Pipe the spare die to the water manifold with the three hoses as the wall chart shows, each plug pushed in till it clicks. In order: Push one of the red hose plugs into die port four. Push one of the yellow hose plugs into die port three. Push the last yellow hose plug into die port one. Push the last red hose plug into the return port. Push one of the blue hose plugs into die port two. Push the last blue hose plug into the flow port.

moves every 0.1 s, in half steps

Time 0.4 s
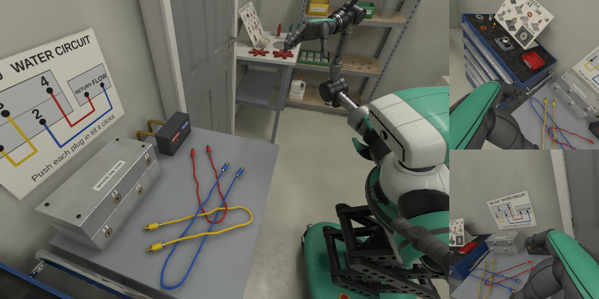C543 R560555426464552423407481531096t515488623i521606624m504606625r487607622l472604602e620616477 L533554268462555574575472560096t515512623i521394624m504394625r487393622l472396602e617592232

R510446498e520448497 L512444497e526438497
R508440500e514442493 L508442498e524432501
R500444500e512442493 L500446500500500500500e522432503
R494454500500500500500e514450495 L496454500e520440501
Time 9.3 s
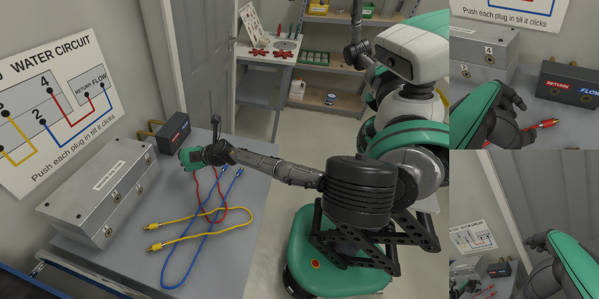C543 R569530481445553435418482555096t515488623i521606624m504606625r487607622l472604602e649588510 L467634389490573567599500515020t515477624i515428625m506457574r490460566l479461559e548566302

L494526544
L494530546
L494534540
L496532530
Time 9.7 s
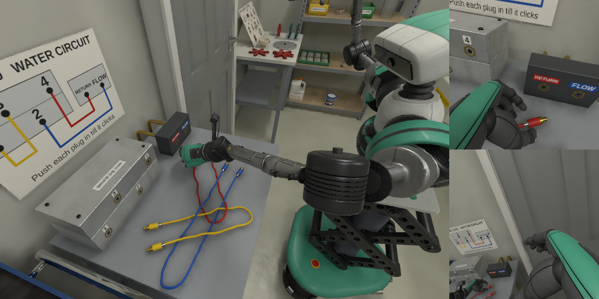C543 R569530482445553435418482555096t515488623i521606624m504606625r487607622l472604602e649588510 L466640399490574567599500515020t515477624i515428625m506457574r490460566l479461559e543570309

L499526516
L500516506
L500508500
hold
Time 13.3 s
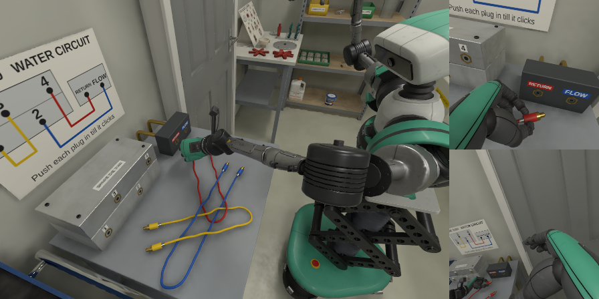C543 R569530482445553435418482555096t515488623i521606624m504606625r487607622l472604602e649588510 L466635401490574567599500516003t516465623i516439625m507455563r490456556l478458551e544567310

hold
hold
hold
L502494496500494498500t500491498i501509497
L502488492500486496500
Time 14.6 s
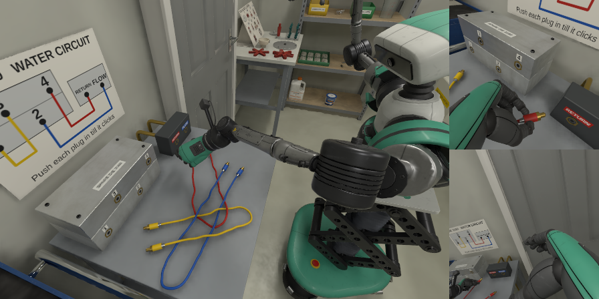C543 R569530482445553435418482555096t515488623i521606624m504606625r487607622l472604602e649588510 L462627385466574558578488561002t516465624i516440625m507455563r490456556l478458551e547563307

L490484454504464492500
L490484456504466494500
L488486457506466494500t501490497
L486486457506466494500
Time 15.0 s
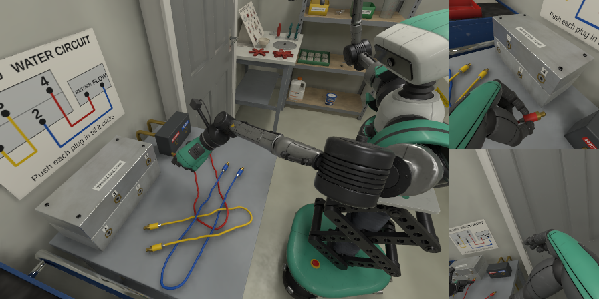C543 R569530482445553435418482555096t515488623i521606624m504606625r487607622l472604602e649588510 L459624375456574551560481578003t516465624i516440625m507455563r490456556l478458551e547562307

L484486459506464494500
L480488461506466494500
L474490467506466496500
L469494476506470496500
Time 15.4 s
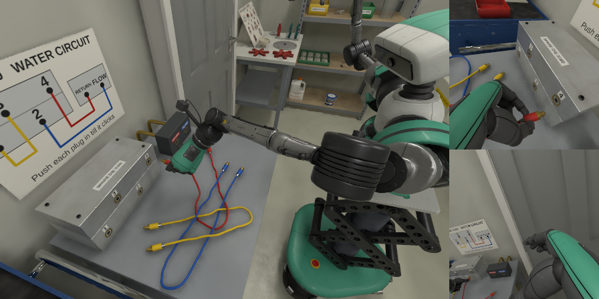C543 R569530482445553435418482555096t515488623i521606624m504606625r487607622l472604602e649588510 L454622367447574542538476589002t517465624i516440625m507455563r490456556l478458551e547561309

L469498488504480498500e485512523
L474502495502490498500t500489496i502511496e485518517
L484502499t500490497i502510497e491512510
L494500500e498502504
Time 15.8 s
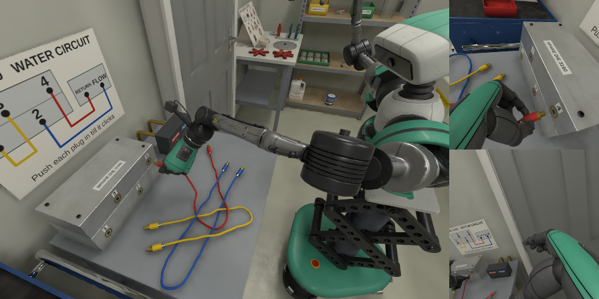C543 R569530482445553435418482555096t515488623i521606624m504606625r487607622l472604602e649587510 L449622366446574540531474591002t517465624i516440625m507455563r490456556l478458551e544564313

Le498504500
hold
hold
hold
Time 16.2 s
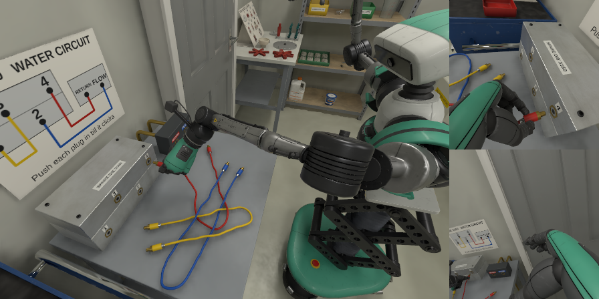C543 R569530482445553435418482555096t515488623i521606624m504606625r487607622l472604602e649588510 L449622366445574540531474591002t517465624i516440625m507455563r490456556l478458551e544564313

hold
hold
hold
hold
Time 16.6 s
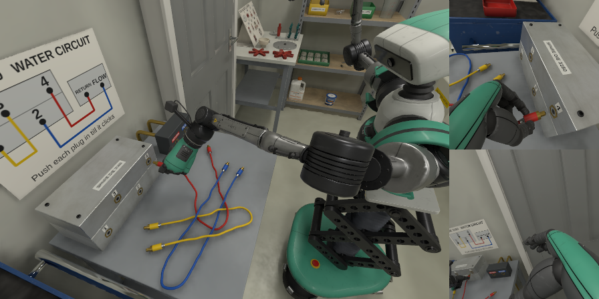C543 R569530482445553435418482555096t515488623i521606624m504606625r487607622l472604602e649588510 L449622366445574540531474591002t517465624i516440625m507455563r490456556l478458551e544564313

hold
hold
hold
L496496500498502492500
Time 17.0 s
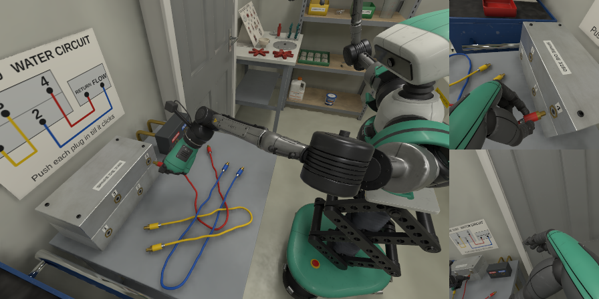C543 R569530482445553435418482555096t515488623i521606624m504606625r487607622l472604602e649588510 L449622366446574540531474591002t517465624i516440625m507455563r490456556l478458551e544564313

L490494501493506482500
L484494503493508480500
L484496505495506486500
L492498502498502492500
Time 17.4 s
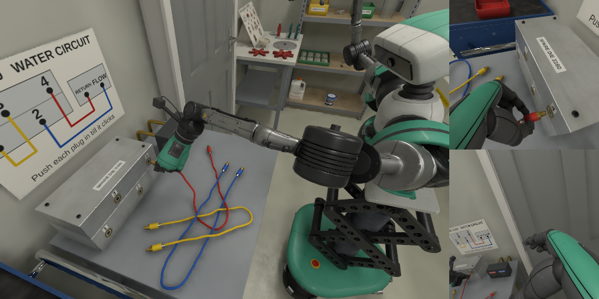C543 R569530482445553435418482555096t515488623i521606624m504606625r487607622l472604602e649588510 L447622367457581538532474591002t517465624i516440625m507455563r490456556l478458551e542565318

L498498500
L500496500500500500500
hold
hold
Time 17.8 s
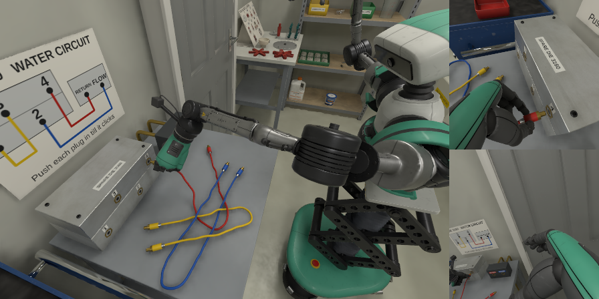C543 R569530482445553435418482555096t515488623i521606624m504606625r487607622l472604602e649588510 L447621367457582538532474591002t517465624i516440625m507455563r490456556l478458551e542565319

L494500500498500496500
L490500502498500494500
L490500504
L492500502500500498500
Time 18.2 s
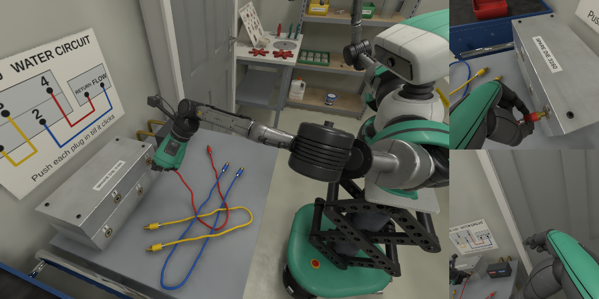C543 R569530482445553435418482555096t515488623i521606624m504606625r487607622l472604602e649588510 L445622368460583538532474591002t516465624i516440625m507455563r490456556l478458551e541566322

L494498500
L496498502
L496500502
L496500502
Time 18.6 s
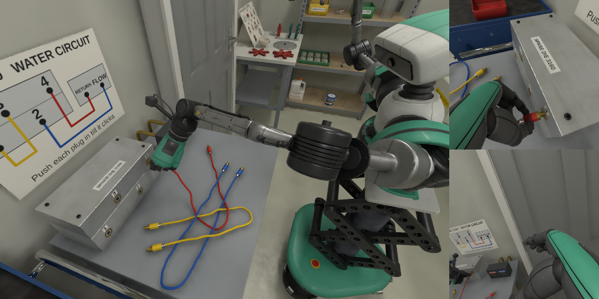C543 R569530481445553435418482555096t515488623i521606624m504606625r487607622l472604602e649588510 L444622368460584538531474591002t516465624i516440625m507455563r490456556l478458551e540566323

L496498502
Lt501489497i501512496
Lt502487496i502514495
Lt502484495i502517494
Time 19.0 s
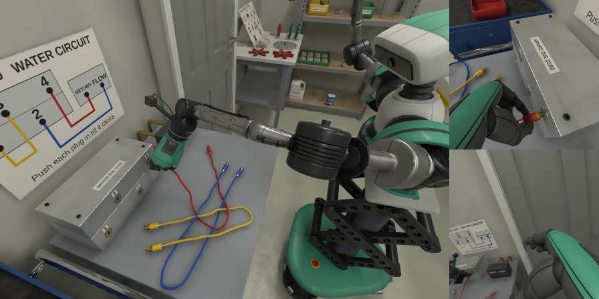C543 R569530481445553435418482555096t515488623i521606624m504606625r487607622l472604602e649588510 L444621368460584538531474591002t515464624i516440625m507455563r490456556l478458551e540566324

Lt503481493i504520492
L498500502t503478491i504523490
L496498502t503478491
L492498506i501524489
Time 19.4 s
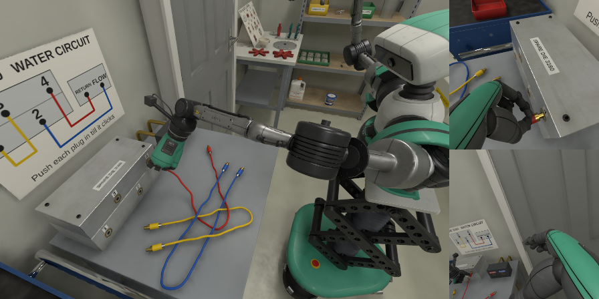C543 R569530481445553435418482555096t515488623i521606624m504606625r487607622l472604602e649588510 L443621368460583538531474591000t515455621i523450622m507455563r490456556l478458551e540566324

Li497513494
Lt503486494i497513494
L500498500t502508504i495491504m500501512r500503510l501503509
Lt502504504i495495503
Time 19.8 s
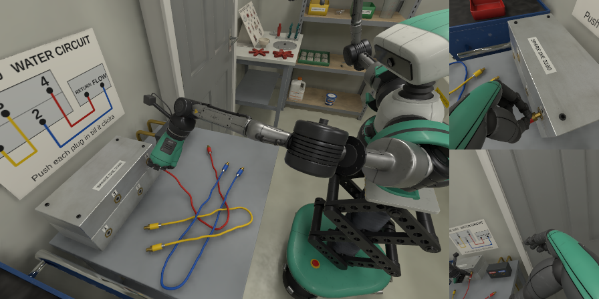C543 R569530482445553435418482555096t515488623i521606624m504606625r487607622l472604602e649588510 L442621369460583538531474591000t513458622i519446624m507457569r490459560l479461555e540567325

Lt502502503i496497502r500502509
Lt501497501i499503501
Li500505500
Lt501505500i500498500
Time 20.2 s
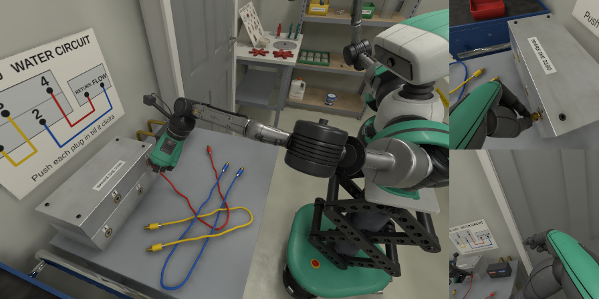C543 R569530482445553435418482555096t515488623i521606624m504606625r487607622l472604602e649588510 L442621369460583538531474591000t515458625i516446626m507456575r490459566l479461560e540567325

Lt500511500i499492499
Lt500512499i499490499
hold
hold
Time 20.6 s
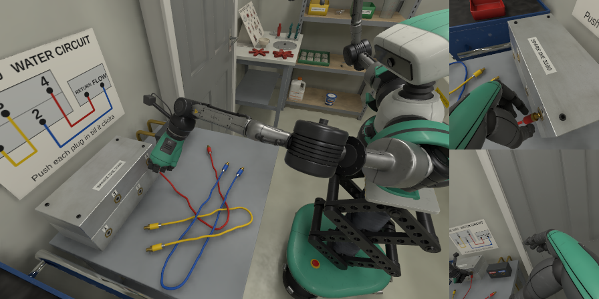C543 R569530482445553435418482555096t515488623i521606624m504606625r487607622l472604602e649588510 L442621369460583538531474591008t515470624i515437625m507456575r490459566l479461560e540567325

hold
hold
L506502496502498506500
L514506491504498510500
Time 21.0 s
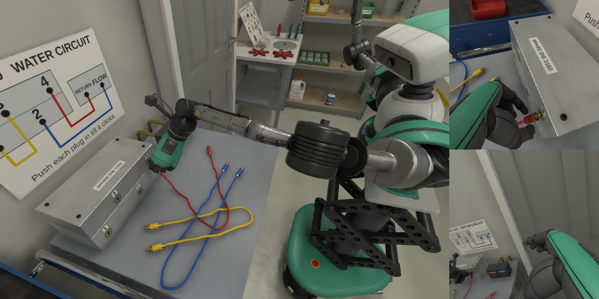C543 R569530482445553435418482555096t515488623i521606624m504606625r487607622l472604602e649588510 L443622368457582538531474591009t515471624i515436625m507456575r490459566l479461560e540566324

L521508489507496514500
L523508489509496514500
L516504495506498510500
hold
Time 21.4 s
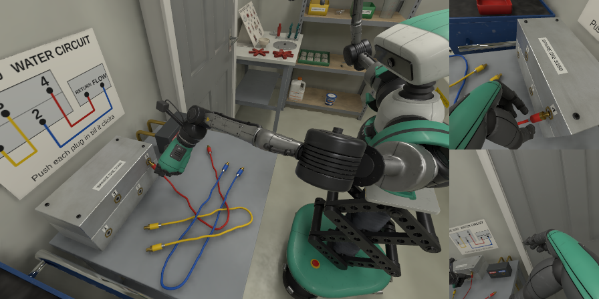C543 R569530481445553435418482555096t515488623i521606624m504606625r487607622l472604602e649588510 L447623367450576541532472591009t515471624i515436625m507456575r490459566l479461560e543565316

hold
L500500500t500501500i500498500
L508490496t500504500i500495500
L518478493
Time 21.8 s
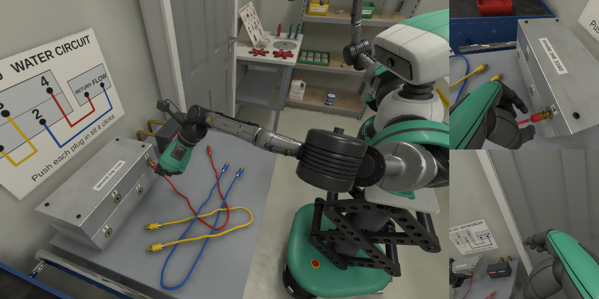C543 R569530482445553435418482555096t515488623i521606624m504606625r487607622l472604602e649588510 L447622366450577541532472591013t515473624i515434625m507456575r490459566l479461560e543564316

L528466491
L532462490
L526468491
L516478493
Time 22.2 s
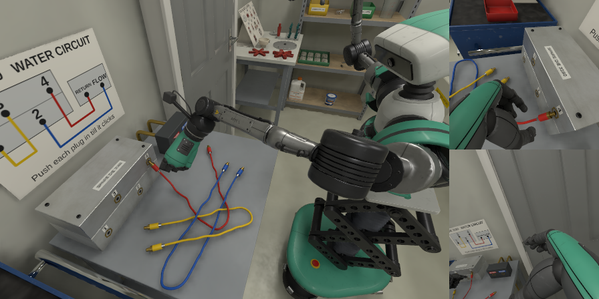C543 R569530482445553435418482555096t515488623i521606624m504606625r487607622l472604602e649588510 L453615364450577541532472591016t515475624i515432625m507456575r490459566l479461560e546561311

L508490496
hold
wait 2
L500498498
L497494484498498504500
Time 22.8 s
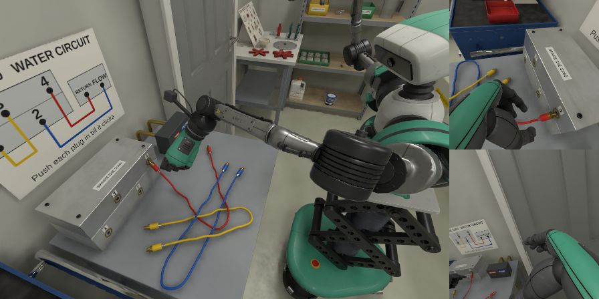C543 R569530482445553435418482555096t515488623i521606624m504606625r487607622l472604602e649588510 L453614364450577541532472591016t515475624i515432625m507456575r490459566l479461560e547561310

L496488460499496510500
L495482432499496514500
L498480412499496520500e535504434
L505482404499498524500e544512422
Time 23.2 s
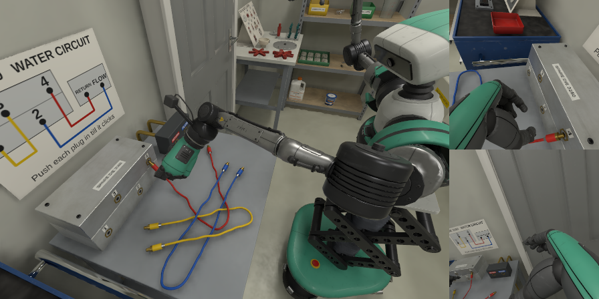C543 R569530482445553435418482555096t515488623i521606624m504606625r487607622l472604602e649588510 L452611351442572538532477592016t515475624i515432625m507456575r490459566l479461560e551561300

L515490409503500526500e552526413
L524500425507502526500e554544413
L534508450511508525500e556558417
L541514484515514527500e552572427
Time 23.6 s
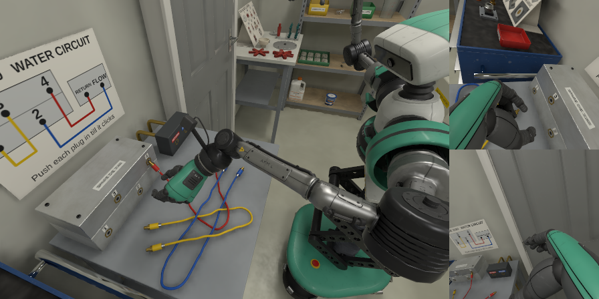C543 R569530482445553435418482555096t515488623i521606624m504606625r487607622l472604602e649588510 L456609336431558543538479590016t515475624i515432625m507456575r490459566l479461560e563570282

L549514518521518527500e545584442
L552508547523520525500e536588458
L553498565525522523500e525586473
L550490572523522521500e519576485
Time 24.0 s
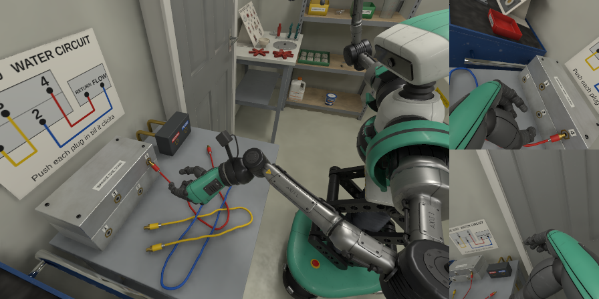C543 R569530481445553435418482555096t515488623i521606624m504606625r487607622l472604602e649588510 L467610345430537561555473579016t515475624i515431625m507456575r490459566l479461560e570587273

L543484566521520519500e514562495
L535486550515516513500e506546500
L520488531508510508500e502528502
L509496512504504504500e500512502
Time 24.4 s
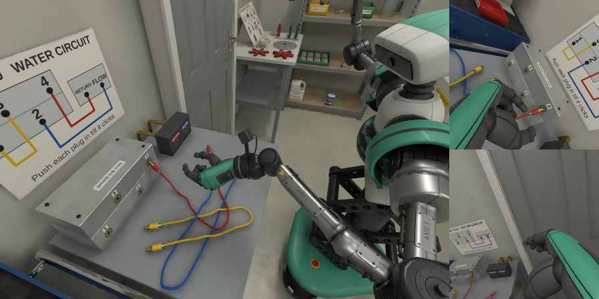C543 R569530482445553435418482555096t515488623i521606624m504606625r487607622l472604602e649587510 L474607356434523572566471570016t515475624i515431625m507456575r490459566l479461560e572597272

Le500506502
hold
hold
L488510497e495552512
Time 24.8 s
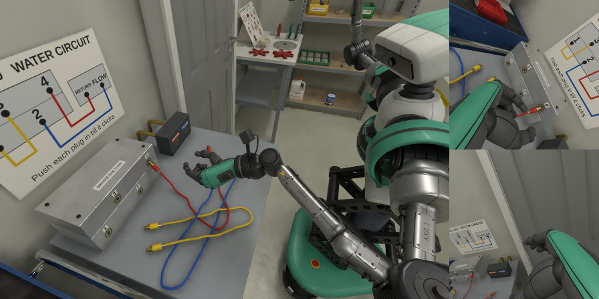C543 R569530482445553435418482555096t515488623i521606624m504606625r487607622l472604602e650587510 L475607356434521572566471569016t515475624i515431625m507456575r490459566l479461560e572598272

L476516503e485582525
L461522514500500500500e474580535
L445530515
L437534515
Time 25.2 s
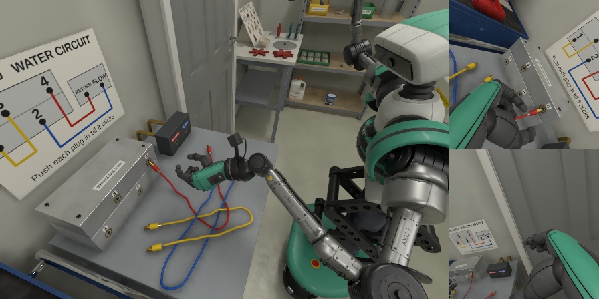C543 R569530482445553435418482555096t515488623i521606624m504606625r487607622l472604602e649588510 L465612358434522572566471569016t515475624i515431625m507456575r490459566l479461560e566617281

L439536513
L442532511
L446532509
L450530509
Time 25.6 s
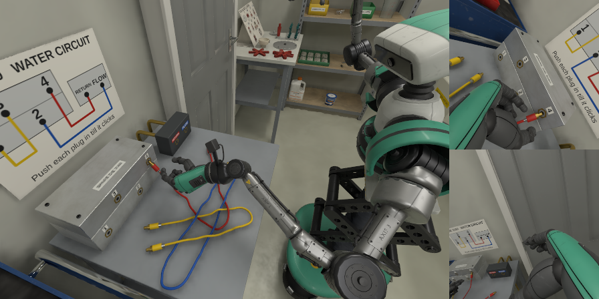C543 R569530482445553435418482555096t515488623i521606624m504606625r487607622l472604602e649587510 L454618361434522572566471569016t515475624i515431625m507456575r490459566l479461560e562623288

L454528508
L460526510e482512531
L467526514
L473524515
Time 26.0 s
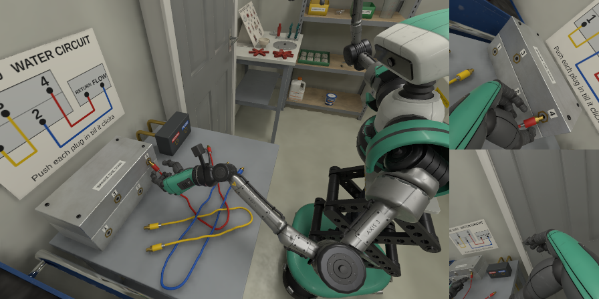C543 R569530482445553435418482555096t515488623i521606624m504606625r487607622l472604602e649587510 L446624364434522572566472569016t515475624i515431625m507456575r490459566l479461560e558626295

L477524517
L483518515
L491512510
L496504504
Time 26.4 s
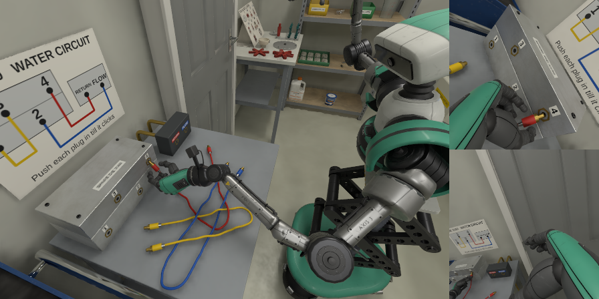C543 R569530482445553435418482555096t515488623i521606624m504606625r487607622l472604602e649587510 L442628367434522572566471569016t515475624i515431625m507456575r490459566l479461560e556629300

hold
L500500500
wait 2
L502500500t500496500i499504500
L502502502
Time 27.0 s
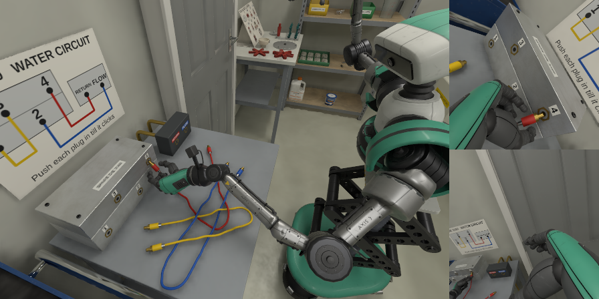C543 R569530482445553435418482555096t515488623i521606624m504606625r487607622l472604602e649587510 L442628367434522572566471569015t515474624i515432625m507456575r490459566l479461560e556629301

L502502502i500504500
Lt500497500i501505500
Lt500497500i500505500
Li500505500
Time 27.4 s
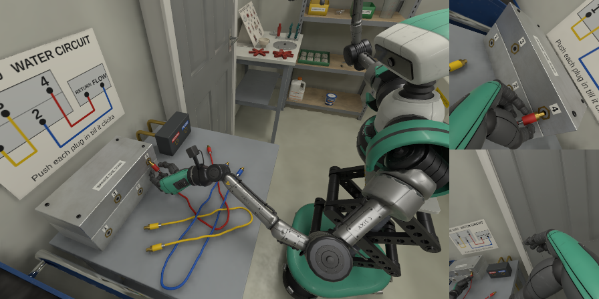C543 R569530482445553435418482555096t515488623i521606624m504606625r487607622l472604602e649587510 L442628368434522572566471569007t515470624i515438625m507456575r490459566l479461560e556630301

Lt500497500i500505500
Lt500497500i501505500
Li501505498m500500499
L500498500498500498500t501486496i502514495m500500497r500500498l500499498
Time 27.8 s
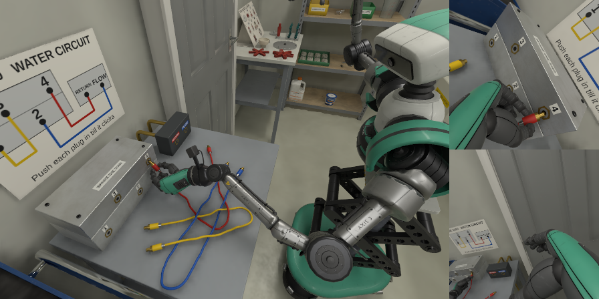C543 R569530482445553435418482555096t515488623i521606624m504606625r487607622l472604602e649587510 L442628368434522572566471569005t515469624i516441626m507456575r490459566l479461560e556630301

L502496500496498494500t503476490i504523489r500500497l501500497
L504494498493496488500t504472488i505524488m500500497
L508492498489494483500t504472489i505526488m500500497r500500497l501500497
L510488497485494477500t504474489m500500497r500500497
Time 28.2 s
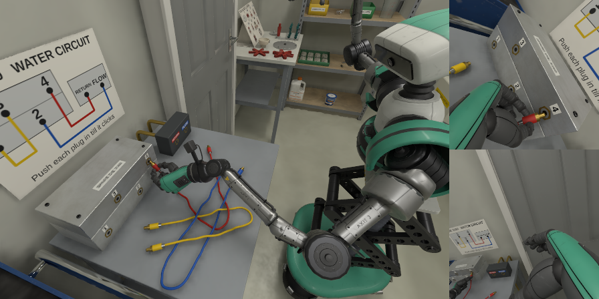C543 R569530482445553435418482555096t515488623i521606624m504606625r487607622l472604602e649587510 L443628367434530569562470573002t515467624i516443625m507456571r490460563l479461557e554628302

L510488499483494473500t504473489m500500497l500500497
L508488500483492473500m500500497r500500497l500500498
L508488502483492473500
L506488502483492473500m500500497r500499497l500499498
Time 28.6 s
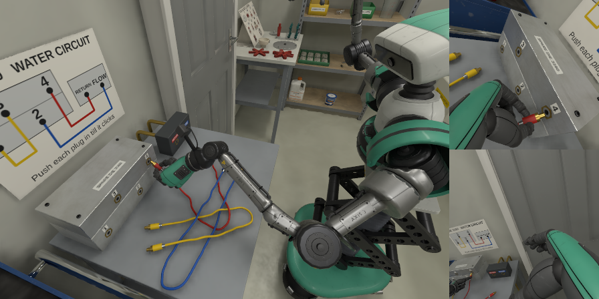C543 R569530482445553435418482555096t515488623i521606624m504606625r487607622l472604602e649587510 L445626367438550560552468579002t515467624i516443625m507456567r490460560l479461554e549623307

L506486502483492473500e470470534
L504486500481492475500i505525488m500500497r500499498
L502486500483492475500
L502486502483492473500m500499498r499499498l500499499
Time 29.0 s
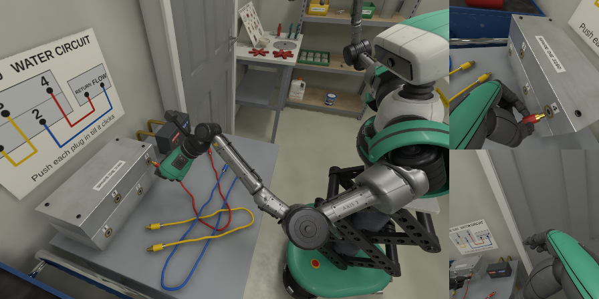C543 R569530482445553435418482555096t515488623i521606624m504606625r487607622l472604602e649588510 L446624366446568550541470586002t515467624i516443625m507456564r490459557l479460552e543617314

L502488504483492473500
L500488504483492477500
L500490502487494483500
L502492500493498488500
